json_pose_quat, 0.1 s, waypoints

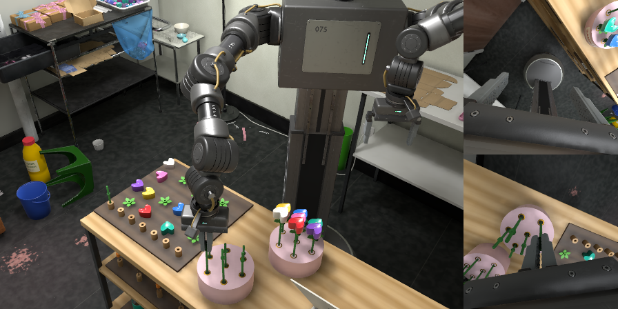R 665 -351 175, 0 -1 -100, 0 -100 1, 5. L 365 131 321, 0 0 -100, 0 -100 0, 110. Camera 1430 -232 1043, -80 -6 -60, -7 100 0
{"right": {"position": [0.665, -0.351, 0.175], "rotation": [0.003, 1.000, 0.000, 0.000], "gripper": 0.005}, "left": {"position": [0.365, 0.131, 0.321], "rotation": [0.001, 1.000, 0.001, 0.000], "gripper": 0.110}}

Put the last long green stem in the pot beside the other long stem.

{"right": {"position": [0.665, -0.351, 0.174], "rotation": [0.001, 1.000, 0.001, -0.002], "gripper": 0.022}}
